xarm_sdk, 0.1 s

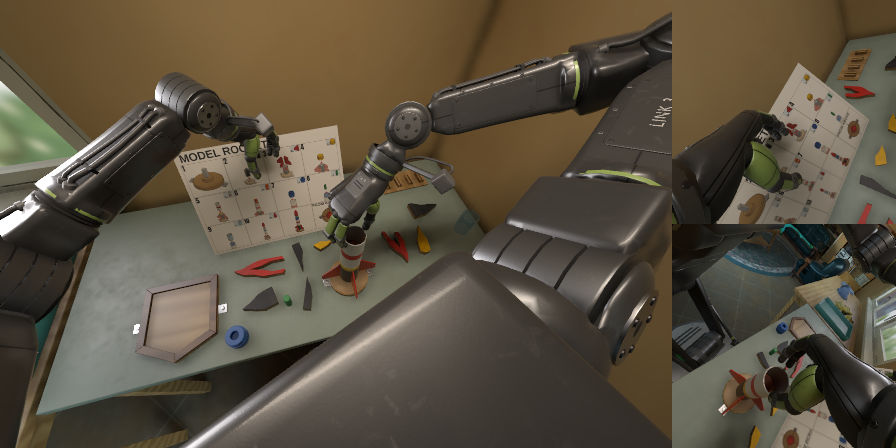R 281 -220 244, -2 -1 -100, 0 100 -1, 47, tips 15 16 125, 24 77 125, 6 77 125, -10 42 57, -22 41 51. L 536 -150 275, -1 0 -100, -62 78 0, 62, tips 15 -8 125, 24 -85 126, 7 -85 126, -10 -40 66, -22 -39 60. Base. Camera 82 -42 674, 46 -31 -83, -56 -83 0
right.set_servo_cartesian([281.1, -220.1, 243.8, -179.6, -1.3, 179.8])
right.set_gripper_position(413)
right.move_thumb(14.6, 15.8, 124.5)
right.move_index(24.1, 77.4, 125.5)
right.move_middle(5.9, 77.5, 125.0)
right.move_ring(-10.0, 42.1, 56.9)
right.move_little(-22.1, 40.9, 51.3)
left.set_servo_cartesian([536.3, -149.9, 275.2, 179.7, -0.2, -141.5])
left.set_gripper_position(549)
left.move_thumb(15.1, -8.2, 124.7)
left.move_index(24.1, -85.1, 125.7)
left.move_middle(6.7, -85.2, 125.7)
left.move_ring(-9.7, -40.2, 65.8)
left.move_little(-21.6, -38.7, 59.6)
base.move(0.0, 0.0, 0.0)

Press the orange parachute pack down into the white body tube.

right.set_gripper_position(641)
right.move_thumb(14.7, 2.6, 124.4)
right.move_index(24.0, 90.7, 125.3)
right.move_middle(5.8, 89.9, 124.8)
right.move_ring(-10.0, 40.5, 61.9)
right.move_little(-21.6, 40.0, 55.1)
left.set_servo_cartesian([536.4, -149.9, 275.2, 179.7, -0.2, -141.5])
left.set_gripper_position(551)
left.move_thumb(15.1, -8.3, 124.7)
left.move_middle(6.6, -86.1, 125.7)
left.move_ring(-9.7, -40.2, 65.6)
left.move_little(-21.0, -38.7, 59.1)
